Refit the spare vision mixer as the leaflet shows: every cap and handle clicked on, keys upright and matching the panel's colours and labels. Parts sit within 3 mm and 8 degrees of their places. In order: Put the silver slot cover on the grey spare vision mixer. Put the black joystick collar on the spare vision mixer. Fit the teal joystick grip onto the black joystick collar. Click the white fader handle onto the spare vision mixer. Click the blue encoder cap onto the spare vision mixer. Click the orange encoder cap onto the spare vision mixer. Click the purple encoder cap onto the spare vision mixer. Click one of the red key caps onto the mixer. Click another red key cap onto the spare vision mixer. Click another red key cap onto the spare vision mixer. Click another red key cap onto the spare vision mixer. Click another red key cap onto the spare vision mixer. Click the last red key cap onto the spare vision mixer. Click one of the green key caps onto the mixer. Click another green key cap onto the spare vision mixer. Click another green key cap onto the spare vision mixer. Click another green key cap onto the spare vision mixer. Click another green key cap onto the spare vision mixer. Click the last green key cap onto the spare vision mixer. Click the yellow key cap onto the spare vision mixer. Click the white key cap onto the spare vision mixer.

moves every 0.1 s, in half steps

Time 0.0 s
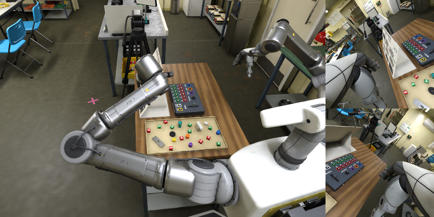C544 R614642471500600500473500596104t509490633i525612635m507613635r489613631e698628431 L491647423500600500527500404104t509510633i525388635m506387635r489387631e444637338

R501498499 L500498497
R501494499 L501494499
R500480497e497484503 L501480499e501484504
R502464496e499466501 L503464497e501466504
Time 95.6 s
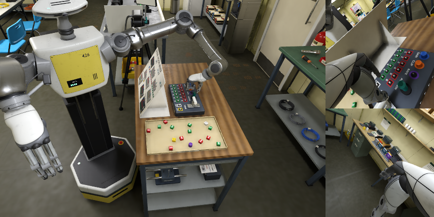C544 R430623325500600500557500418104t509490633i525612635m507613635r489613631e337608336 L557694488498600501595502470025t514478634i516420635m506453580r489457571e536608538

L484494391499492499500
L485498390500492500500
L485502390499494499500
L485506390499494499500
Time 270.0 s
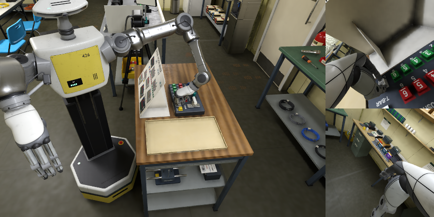C544 R430623325500600500557500418104t509490633i525612635m507613635r489613631e337608336 L538714481497600499599504515005t516464634i517435635m507452568r489453560e536611539

Lt505464483
L497496500t505463483
Lt505463483
Lt503472488i505528487
Lt501490497i502510497
L497498500t500501500i500499500
hold
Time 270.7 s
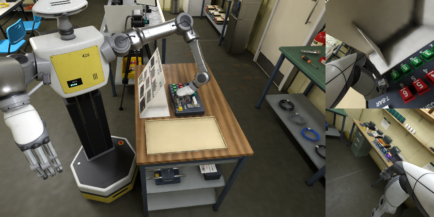C544 R430623325500600500557500418104t509490633i525612635m507613635r489613631e337608336 L538714481497600499599504515007t516466634i517433636m507452568r489453560e536611539

L497496500i499500500
L497494500t500500499i499500500
L497494500t500502499i500498499
L496488501t499506499i500494499m500501503r500501503
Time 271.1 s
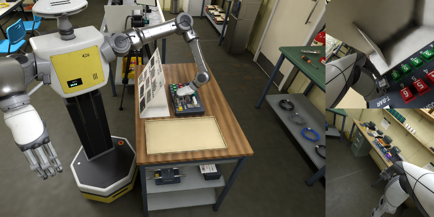C544 R430623325500600500557500418104t509490633i525612635m507613635r489613631e337608336 L538713481496600499599504515010t516468633i517432635m507452568r489453560e536611539

L497482503t499509500i500490499m500501505r500503506
L499480501t498510500i499489500m500503506r500503507
L497476500t498510501i499490501m500501508r500502507
L497458500m500500507
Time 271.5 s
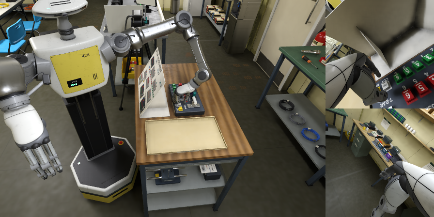C544 R430623325500600500557500418104t509490633i525612635m507613635r489613631e337608336 L538708481497600499599503515027t514480634i516418636m507454576r489457569e535608540

L497438500i500497500m500499505r500500503
L497416500
L496402501r500500501
L497400503
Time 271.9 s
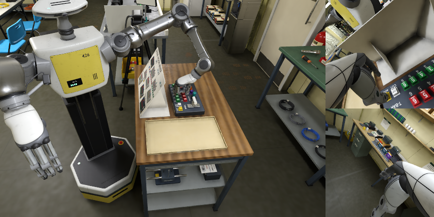C544 R430623325500600500557500418104t509490633i525612635m507613635r489613631e337608336 L538690481497600499599503515031t513482634i516417635m507453579r489457571e530601545

L497410503m500500501
L499426501
L499442499
L499460499
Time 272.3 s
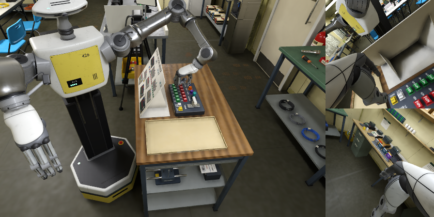C544 R430623325500600500557500418104t509490633i525612635m507613635r489613631e337608336 L538676481497600499599503515031t513482634i516417635m507453580r489457571e526595548

L497476500
hold
hold
L499498501
